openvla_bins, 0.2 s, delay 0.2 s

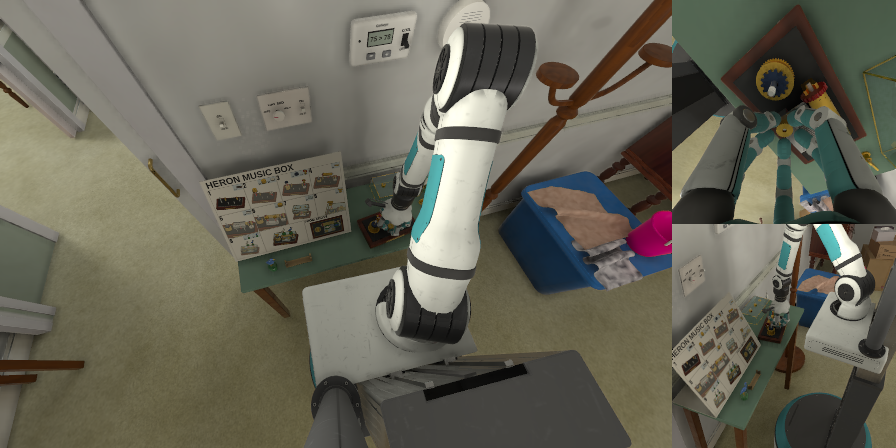R 205 5 959, 0 47 88, 93 -33 17, 26, tips 0 -20 147, 20 -7 147, 13 17 147, -12 17 147, -20 -6 147. Camera 915, 0 -47 -88

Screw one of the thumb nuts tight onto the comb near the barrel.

128 128 129 128 137 144 3 128 132 125 122 130 125 124 122 124 132 123 125 134 130 124
